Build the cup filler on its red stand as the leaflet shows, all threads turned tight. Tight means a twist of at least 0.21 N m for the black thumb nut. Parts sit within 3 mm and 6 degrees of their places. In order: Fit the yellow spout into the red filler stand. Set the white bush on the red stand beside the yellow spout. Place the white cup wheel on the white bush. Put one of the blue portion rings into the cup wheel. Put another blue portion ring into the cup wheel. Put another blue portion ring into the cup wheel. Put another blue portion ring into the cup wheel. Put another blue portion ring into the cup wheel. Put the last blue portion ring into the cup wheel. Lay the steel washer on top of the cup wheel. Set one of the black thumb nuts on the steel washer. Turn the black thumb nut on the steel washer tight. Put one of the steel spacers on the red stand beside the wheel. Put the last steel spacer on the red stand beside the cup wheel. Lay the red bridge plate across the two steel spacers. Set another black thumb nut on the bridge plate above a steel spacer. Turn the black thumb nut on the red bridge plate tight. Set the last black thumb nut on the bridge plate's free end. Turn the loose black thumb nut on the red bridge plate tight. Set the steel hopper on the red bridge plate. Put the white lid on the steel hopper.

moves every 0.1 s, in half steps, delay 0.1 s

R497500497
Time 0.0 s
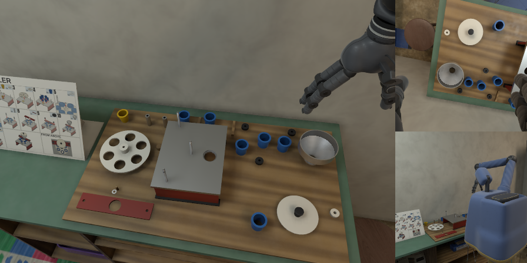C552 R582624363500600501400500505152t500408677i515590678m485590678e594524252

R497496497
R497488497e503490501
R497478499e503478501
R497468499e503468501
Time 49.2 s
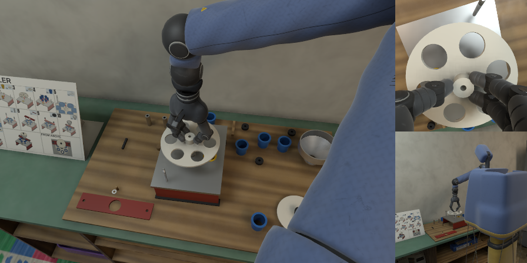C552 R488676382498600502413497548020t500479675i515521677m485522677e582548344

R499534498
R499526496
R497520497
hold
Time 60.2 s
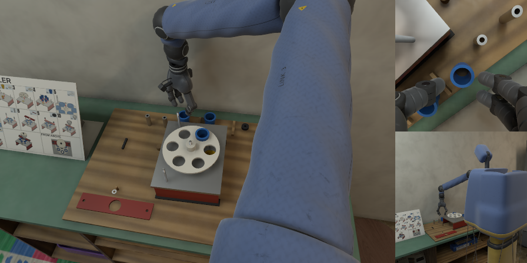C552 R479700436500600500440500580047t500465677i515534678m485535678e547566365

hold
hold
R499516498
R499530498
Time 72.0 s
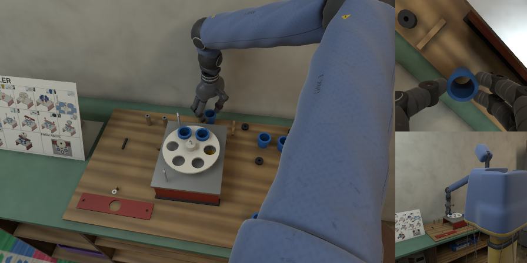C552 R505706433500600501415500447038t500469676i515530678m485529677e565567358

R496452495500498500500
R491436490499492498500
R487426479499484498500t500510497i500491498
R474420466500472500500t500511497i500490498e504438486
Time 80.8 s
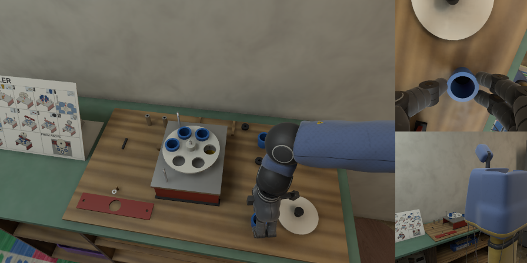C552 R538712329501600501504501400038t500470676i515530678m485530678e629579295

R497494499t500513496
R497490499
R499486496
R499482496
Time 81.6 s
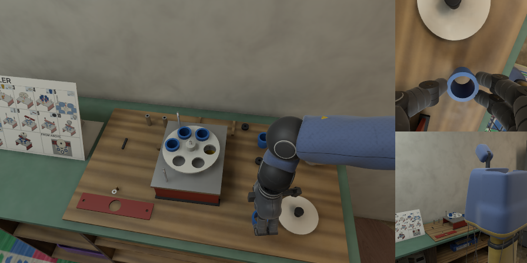C552 R538705329500600501505501400038t500470676i515530678m485530678e629577293

R461436523499472498500e479458538
R444436535500468500500e466456555
R431442546498466501500e452456572
R420450551499466498500e444456586
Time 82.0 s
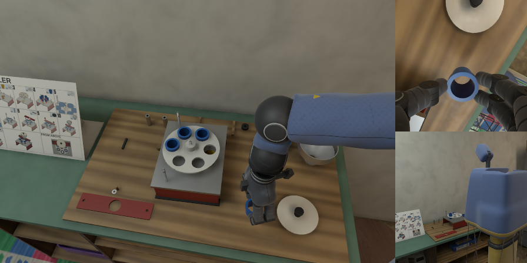C552 R531692334500600502523501403038t500470676i515530678m485530678e625569301

R415458555500466500500e436462586
R415464555500466500500e434466581
R415466555500466500500e431466577
R415470555500468500500e429472572
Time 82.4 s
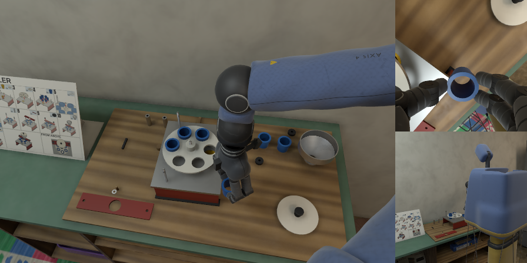C552 R513682346501600501548501412038t500470676i515530678m485530678e610560321

R415470555501468502500e428474564
R415470555501468502500e428472557
R413472556501466502500
R416480553500466500500
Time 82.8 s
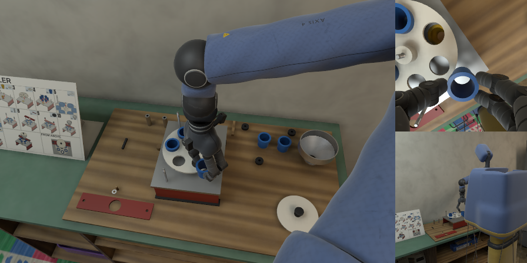C552 R495675359500600501568500426038t500470676i515530678m485530678e593553337

R427490547502468499500
R443504538503470501500
R463516523501478502500
R482518508501486502500
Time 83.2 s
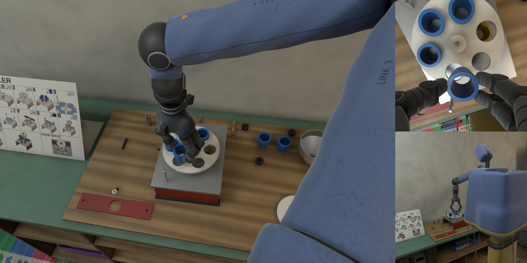C552 R479673369501600501584500445038t500470676i515530678m485530678e577551348

R494510500
hold
hold
Rt500512497
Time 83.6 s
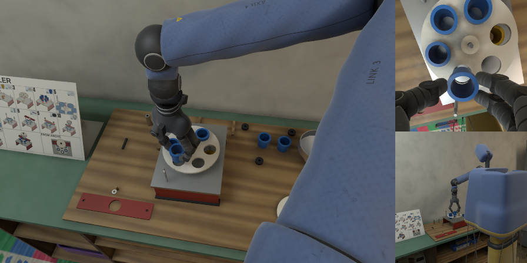C552 R477675371500600501587500450038t500470676i515530678m485530678e576552349

R497504499
R497508499e498498501
R497512497
R497512497
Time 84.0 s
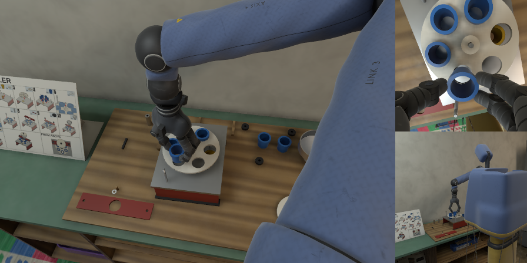C552 R477676371500600501587500450038t500469676i515530678m485530678e575552350

R499514496
R499514498t500511497i500490498
R497516499m500491498
R497518499i500491498
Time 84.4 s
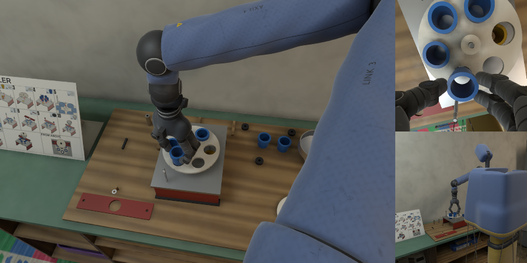C552 R477679370500600501587501450038t500469676i515530678m485530678e575554350

R497518499
R499520496
R499520496
R497520499
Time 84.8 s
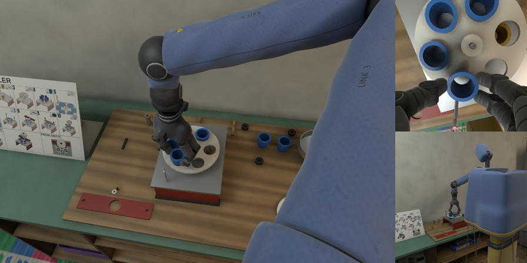C552 R477683370500600501587501450038t500469676i515530678m485530678e575557351

R497514499
R497508499
Rt500510497m500492498
hold
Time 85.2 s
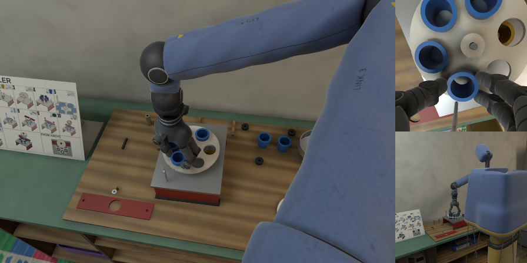C552 R477686371500600501587501450038t500469676i515530678m485530678e574559351

hold
Rt500505499i500496499m500496499
R497498499t500501500i500500501m500499500
R497496499t500499500i500502500m500502500
R497494497t500497500i500503500m500503500
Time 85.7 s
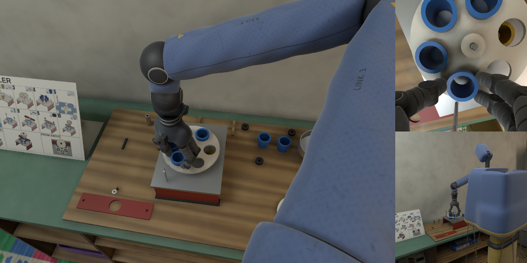C552 R477686371500600501587501450040t500468677i515531679m485531678e574559351

R499482496t500496500i500503500m500504500
R502468499i500503500
R515452506500508500500m500501500e521466480
R532444513500516500500e532460470
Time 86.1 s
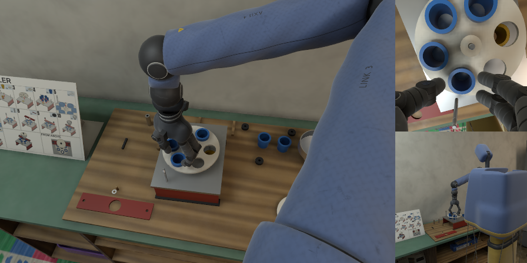C552 R477680371500600501586501450047t500464677i515534679m485534678e575557350

R559460525500526500500
R584486538500536500500i500500499
R596514542499540498500
R593530541499540498500e555524461
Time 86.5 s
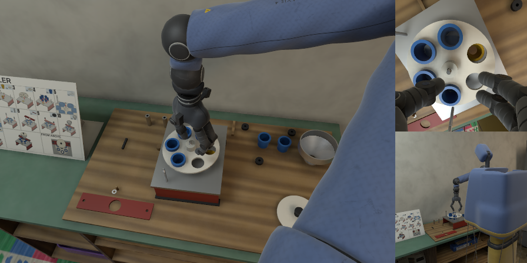C552 R492674378499600501573501432048t500464677i515535678m485534678e586552342

R590538542500540500500e549528463
R588540543502538499500e547528464
R591544542501538497500e547528464
R593542539501538497500e538530469
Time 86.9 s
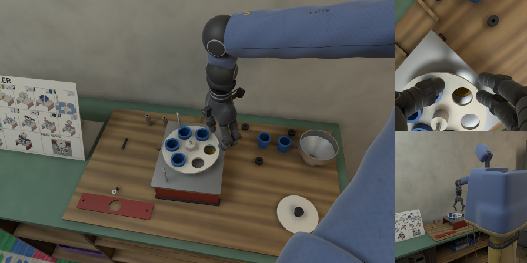C552 R513682387500600500550500414048t500464677i515535678m485534678e597558334

R593542539502540499500e534532470
R589542540502540499500e534530470
R591544540502540499500e527528474
R588542538501538497500
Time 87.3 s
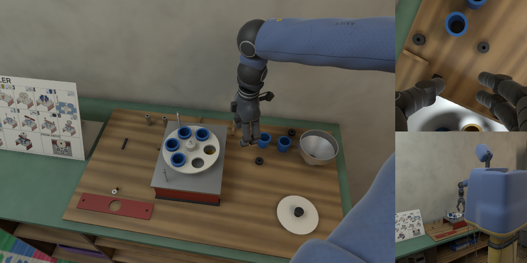C552 R531690395500600500526500403048t500464677i515535678m485534678e605564327

R580536537501538497500
R568530533502538499500
R552524523502532499500
R537516515501522497500
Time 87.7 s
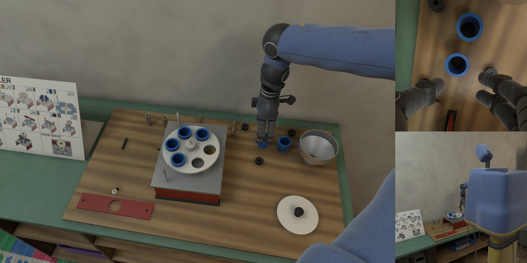C552 R551699404500600500494500400048t500464677i515535678m485534678e609570324

R516508505501510497500
hold
R497500499502500499500
hold
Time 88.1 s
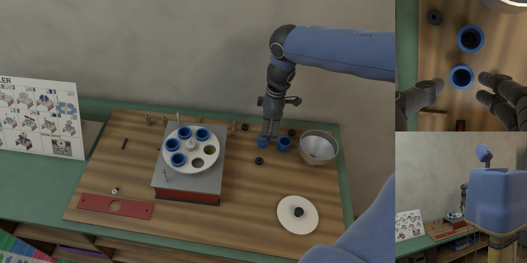C552 R554701405500600500487500401048t500464677i515535678m485534678e610572323

R497502497
R497514497
R497528499
R497536499
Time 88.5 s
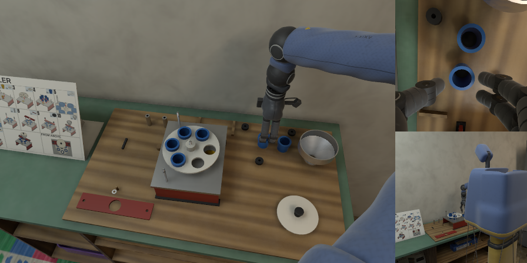C552 R554703405500600500487501401048t500464677i515535678m485534678e610573323

R496538499e494516508
R497532499e492510509
R497522499
R497510499
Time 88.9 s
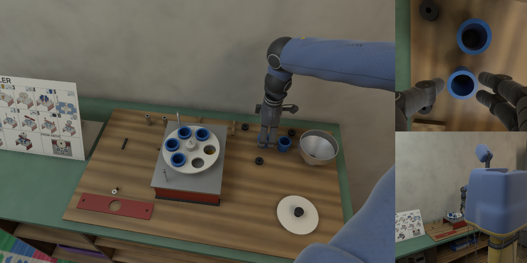C552 R554710406501600500487500401048t500464677i515535678m485534678e608576325

hold
hold
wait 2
Rt500505500i500496500m500495500
hold
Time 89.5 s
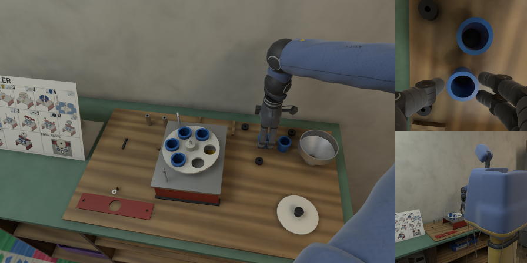C552 R554711406500600501487501401048t500464677i515535678m485534678e608576325

Rt500505500i500496500m500495500
Rt500501500i500500501m500499500
Rt500509497i500494498m500494498
Rt500517494i500487496m500487496
Rt500519494i500486496m500486496
